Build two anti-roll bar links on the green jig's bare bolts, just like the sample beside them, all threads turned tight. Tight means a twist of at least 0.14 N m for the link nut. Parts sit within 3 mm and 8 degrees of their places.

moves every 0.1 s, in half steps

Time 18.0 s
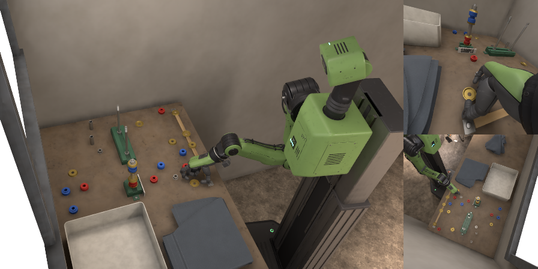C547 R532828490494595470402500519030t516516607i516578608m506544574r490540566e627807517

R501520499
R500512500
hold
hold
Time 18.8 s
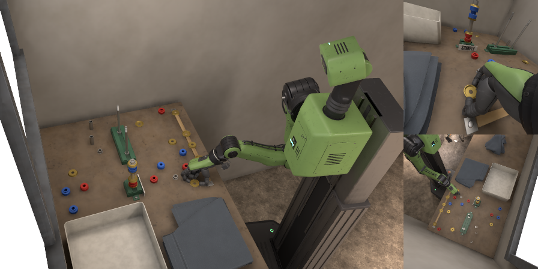C547 R532831490494595470402500519020t517522606i517571608m506544574r490540566e628806517

Rt499497500i500499500
Rt500499500i501496499m500500498r500500498
R500498500t500499500i500498499m500500497r500500497
R500492500t500501500i500497499m500500497
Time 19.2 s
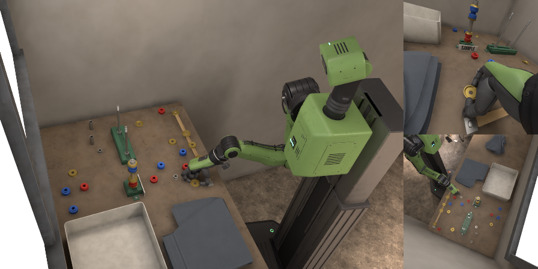C547 R532831490494595470402500519021t516520606i517568607m506544572r490540564e628806517

R492480500499500501500t500502500m500500497r500500497
R476466499499502504500i500498500m500500497r500501498
R458454500496506504500t500502499i500498500r500501498
R439442504494512506500t500502499i500497499
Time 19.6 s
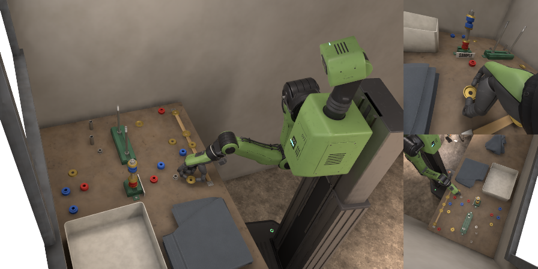C547 R526823490491594468402498522019t516522607i517568608m506544569r490541561e623807517

R426436514493516504500
R422436521494520503500
R419436527496520501500i501496499
R419438529496520501500
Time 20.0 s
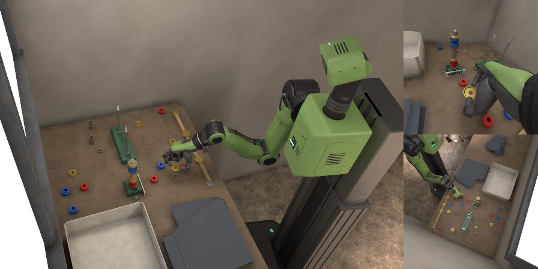C547 R509810494484593466406497535019t517522607i517568608m506544568r490541561e602807519

R419438532499520501500
R419440535499520501500
R421438537499520501500
R422438538499520501500
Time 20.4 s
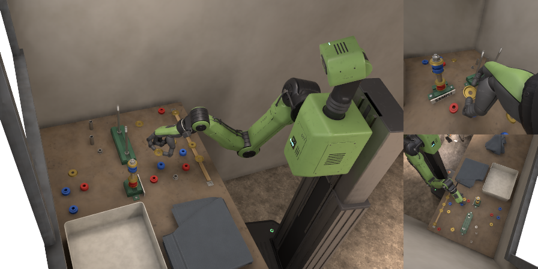C547 R492797501479592467412497548019t517522607i517568608m506544568r490541561e581802523

R422438538500518503500
R422440541500516503500
R422444541500516503500
R421448542500514503500
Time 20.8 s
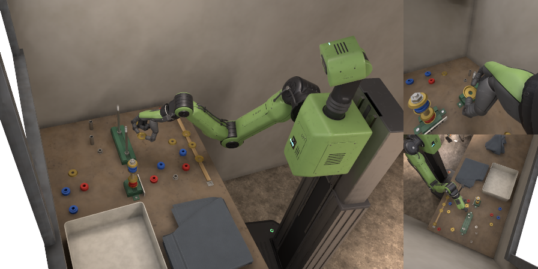C547 R476785509474592470419496558019t517522607i517568608m506544568r490541561e564793525

R425464541500514500500
R433482538499512499500
R449498531497512497500t500502499r500500499
R467510521499508496500i501495498m500500499
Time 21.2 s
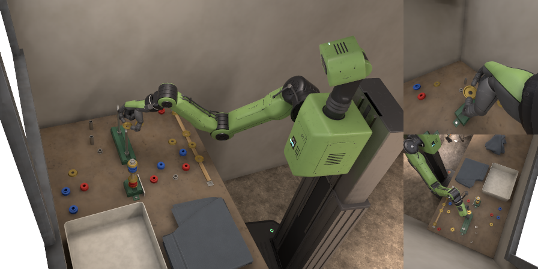C547 R463782515473592470424499565019t517522607i517568608m506544568r490541561e554784527

R483510511499504496500
R494506506i500496498
R500500503500502500500
hold
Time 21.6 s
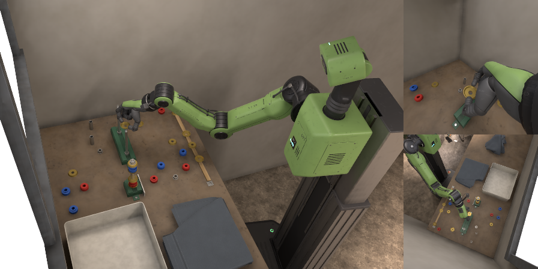C547 R462783517474592471425500566019t517522607i517568608m506544568r490541560e552782527

Rt499501499
hold
hold
R501506501
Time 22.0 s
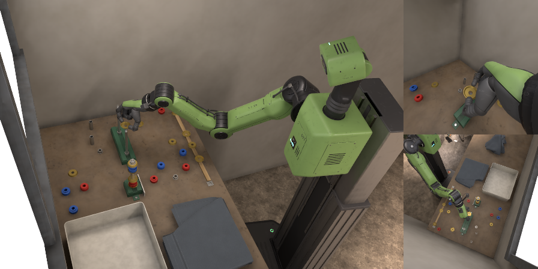C547 R462784517474592471425500566019t517522607i517568608m506544568r490541560e552782527

R501514504
R501520504
R500524500
R500544500
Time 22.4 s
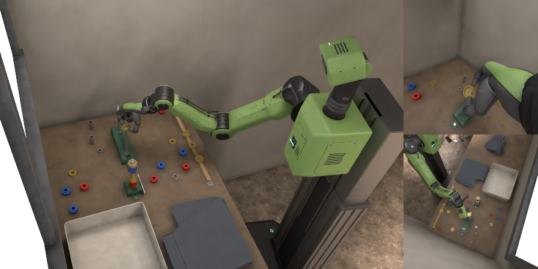C547 R462788517474592471425500566019t517522607i517568608m506544568r490541560e554784528

R500568500500498500500
R500590500500496500500
R500602500500496500500
R501606499500496500500
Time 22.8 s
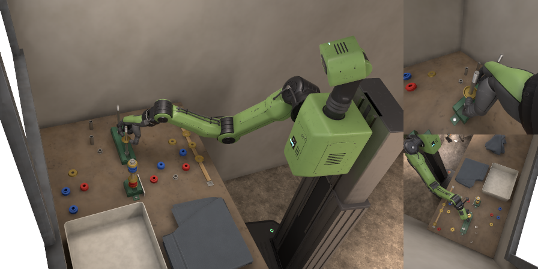C547 R462807517475592470423500564019t517522607i517568608m506544568r490541560e560789528

R501600499500494500500
R500580500
R500556500
R500528500500498503500
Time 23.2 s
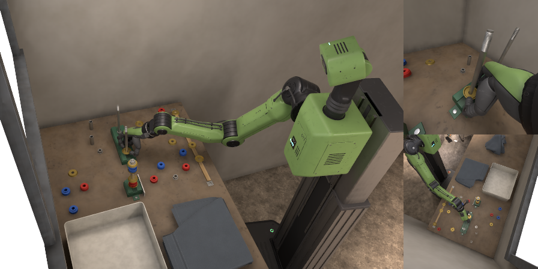C547 R462822517476592469422500562019t516522607i517568608m506544568r490541560e565793527

R500510500
R500500500500500500500
hold
R500498500
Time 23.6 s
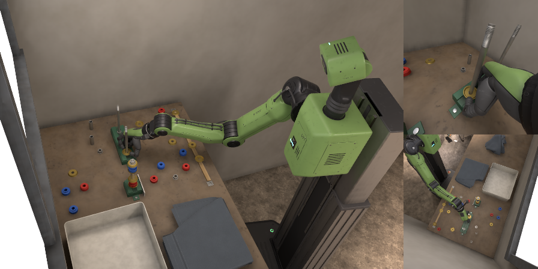C547 R462823517476592469421500562019t516522607i517568608m506544568r490541560e566793527

Ri501497499
Rt500501500i500499500
Rt500499500i500501500
Rt500497500i500502500
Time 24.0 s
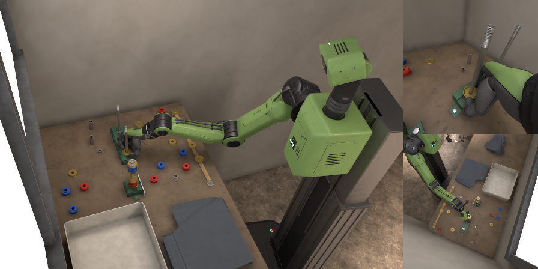C547 R462823517476592469421500562019t516522607i517568608m506544568r490541560e566793527

R501498501t499496500i499504500
R517490511500504503500t499493502i499510500m500500502r500500502
R535482524501508504500t500496500m500500504r500499504
R558482538500512503500t500498500m500500505r500499504
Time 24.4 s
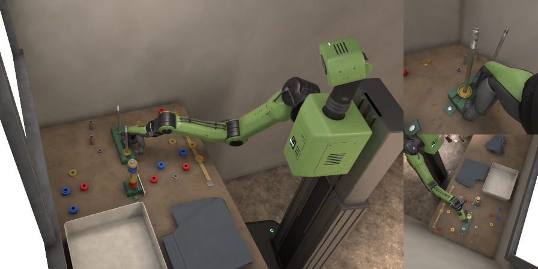C547 R466820521473592470424498565030t516515608i516577608m506544570r490541563e569795530

R573486548499518501500m500500504r500499504
R583496553497522497500m500500503
R588504554499524496500
R589510553499526493500
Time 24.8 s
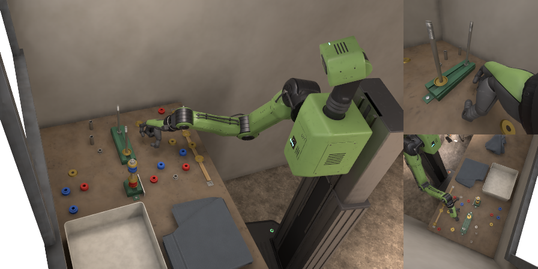C547 R483819532470592474435500576030t516516607i516578608m506543574r490540566e582797542

R592512553499526493500
R592510553500526494500
R590512554501526493500
R589512553504526493500
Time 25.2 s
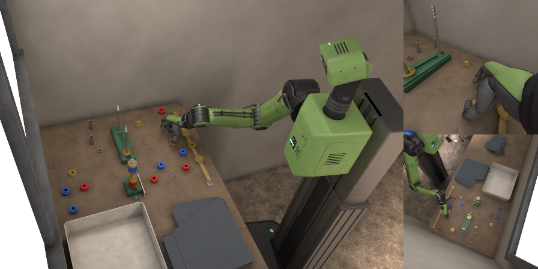C547 R502822543469593480451502587030t516516607i516578608m506543574r490540566e596795555

R588510548504524493500
R579508543506522494500
R568508537506518494500
R549506527504512496500
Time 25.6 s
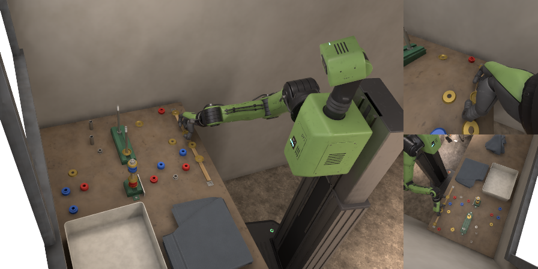C547 R518823552470595488464500593030t516516607i516578608m506543574r490540566e607789567

R531504517503508497500
R514502509
hold
hold
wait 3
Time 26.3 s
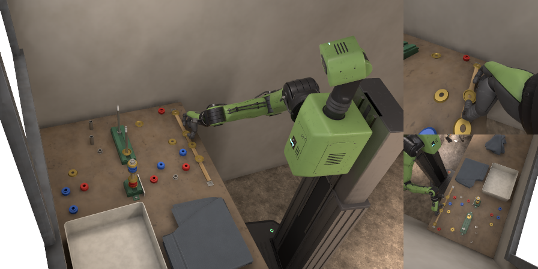C547 R521824554471595490466500594030t516516607i516578608m506543574r490540566e609787570

hold
R501510499500494500500
R503520497500490500500
R504522499500488500500
R503518497500490500500
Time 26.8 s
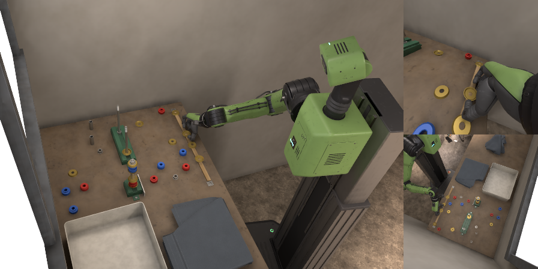C547 R521827554471595488461500592030t516516607i516578608m506543574r490540566e611787570

hold
R501504499
R500500500
hold
Rt500502499i500496500
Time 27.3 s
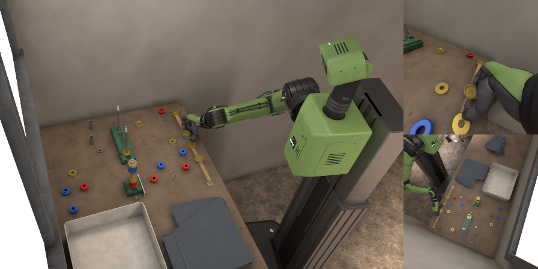C547 R521828554472595487459500591030t516516607i516578608m506543574r490540566e612787570

Rt501511499i501489500
Rt500502499i500498499
Rt500502500i500498500
Rt500501500i500496500
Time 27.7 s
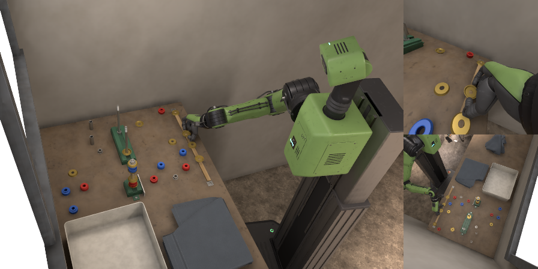C547 R521828554472595487459500591023t516520607i516573608m506543574r490540566e612787570

Ri501495500
Ri501495500
Ri500499500
Rt500502499i500497499m500500499r500500499
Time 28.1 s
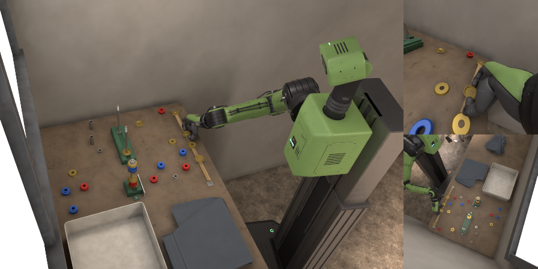C547 R521828554472595487459500591019t516522607i517569608m506543574r490540566e612787570

Rt501504498m500500497r500500497
Ri501495498
R500496500500502500500m500500497r500500497
R497488500500504500500t500503499m500500497r500500497
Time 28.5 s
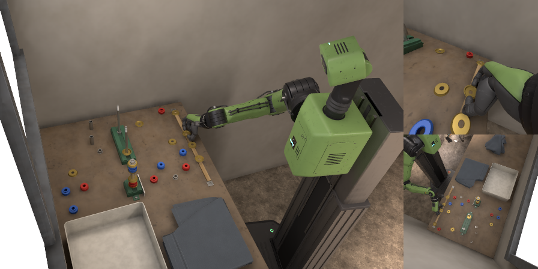C547 R521828554472595487460500591018t517523606i517569608m506544571r490540562e612787570

R480476497500504503500m500500497
R459464493500504506500m500500497r500500497
R436452490499504510500
R419440490499504510500m500500497r500501498
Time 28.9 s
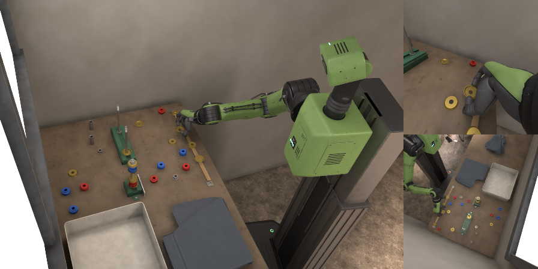C547 R511820552466593488462499593018t517523607i517569608m506544567r490540559e605789568

R411434490499502510500
R408432490499500507500
R408432490499498504500t499503499m500501499r500501499
R408430493499496504500
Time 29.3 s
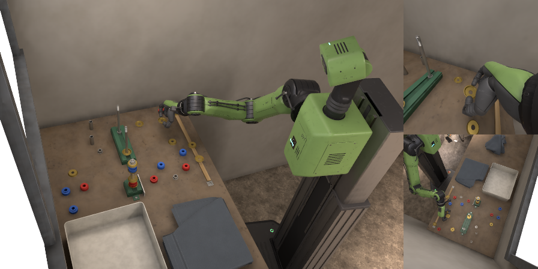C547 R492806550463592486462498593018t517523607i517569608m506544565r490541558e587791559

R410432491499494504500
R410430491500492503500
R410430491499490501500
R410430491500488503500
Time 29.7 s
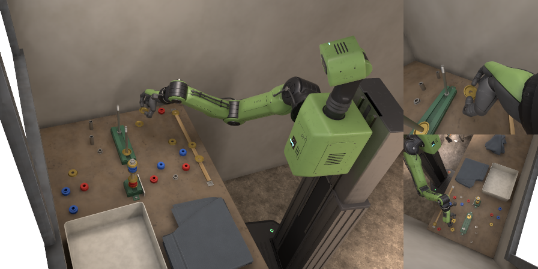C547 R473791548463591483456499590018t516523607i517569608m506545565r490542558e567786550

R408436490500486503500
R411444490500484503500
R421464491500484500500
R435484491501486499500
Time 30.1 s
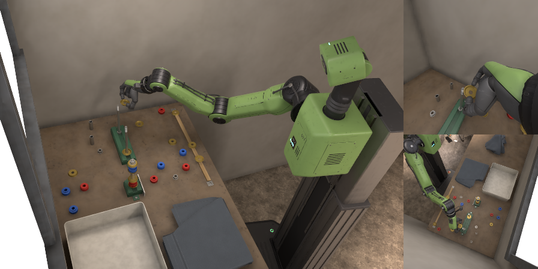C547 R455782545465591479447499585018t516523607i517569608m506545565r490542558e552776542

R453502493500490497500
R473512496500494497500
R487510499500496497500
R497504500
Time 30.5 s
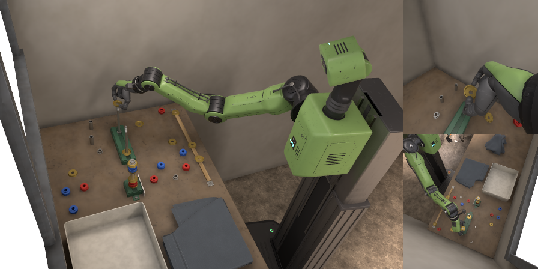C547 R450783544468592478443500582018t516523607i517569608m506545565r490542558e547772538

hold
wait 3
R500500503
hold
R500498500500500500500
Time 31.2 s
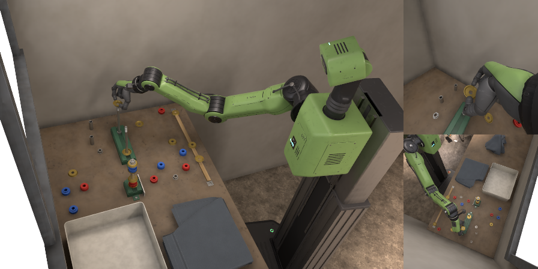C547 R450783545468592478443500582018t516523607i517569608m506545565r490542558e547772538

hold
hold
R501508501
R501514501501498501500
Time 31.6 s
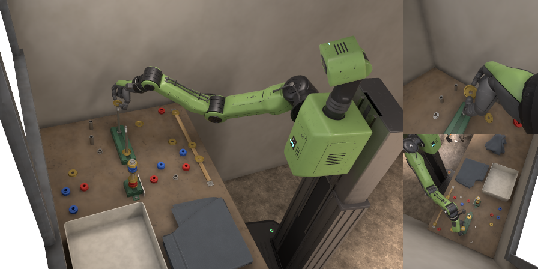C547 R450783544468592478443500582018t516523607i517569608m506545565r490542558e547772538

R501520501
R500524500
R501544499500498500500
R501566499
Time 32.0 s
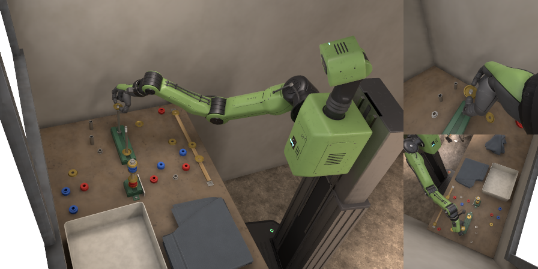C547 R450789545468592478442499581018t516523607i517569608m506545565r490542558e549775539

R500590500500496500500
R500602500500494500500
R500608500500494500500
R500602500500494500500
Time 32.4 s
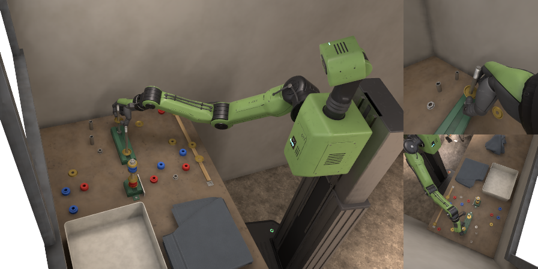C547 R450809545469592477439499579018t516523607i517569608m506545565r490542558e554781538

R500580500500494500500
R500556500
R500526500
hold
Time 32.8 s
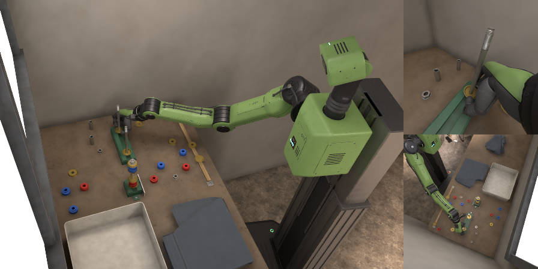C547 R450822545469592476437499578018t516523607i517569608m506545565r490542558e555783537

R500500500
hold
Ri501496499r500501500
R500498500t500501500i500499500r500501500
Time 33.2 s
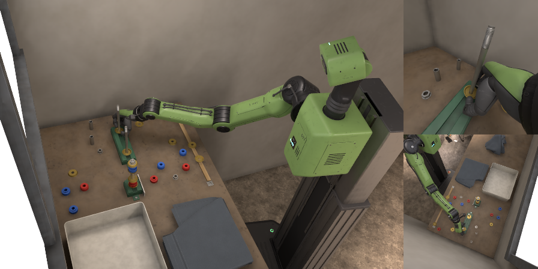C547 R450822545469592476437499578018t516523607i517569608m506545565r490542557e556783537

Rt500499500i500501500r500499500
R500498500t500497500i500502500r500499500
R500494500t500496501i500504500
R500476500500502500500t499495500i499506500m500500501r500500501
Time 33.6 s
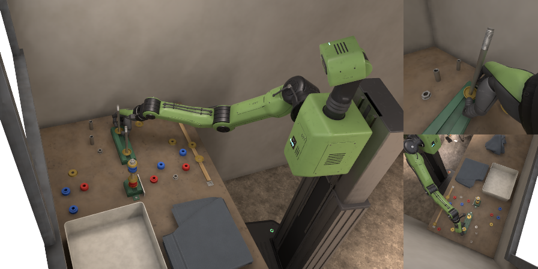C547 R450821545469592476437499578023t516520607i517572608m506545565r490541558e556783537

R500458500t499495500i499507499m500499505r500499504
R500464500500502500500m500500506r500499506
Rt500498500m500500506r500499506
Rm500500505r500500504
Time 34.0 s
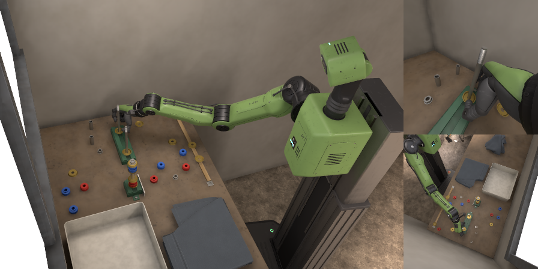C547 R450816545469592477438499579030t515516607i516578607m506544571r490540564e555782537

Rr500500503
hold
Rt501498504i499503506
Rt502491512i498512514
Rt501482516i498521516
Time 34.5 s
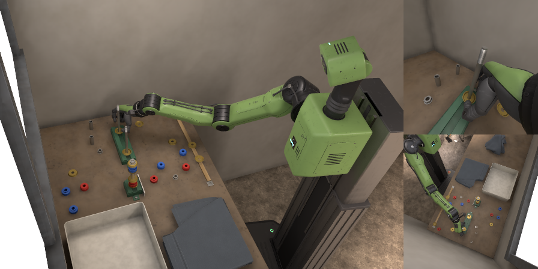C547 R450816545469592477438499579035t516514612i515582614m506544574r490540566e555782537

Rt499476512i500523510m500500501
Rt499481505i501514503
Rt499489500i501506500
Rt499496499
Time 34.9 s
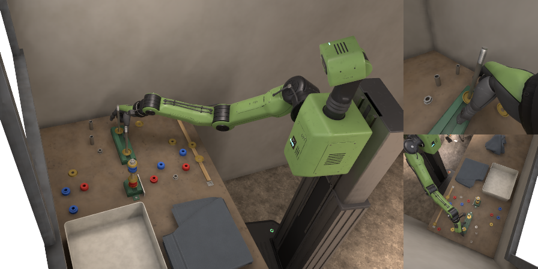C547 R450816545469592477438499579070t516489624i515605624m506544574r490540566e555782537

hold
R501498501500502500500t499505501i500496501
R511496511499508499500t500512501i500489501
R523494523496516496500t500510501i500488501
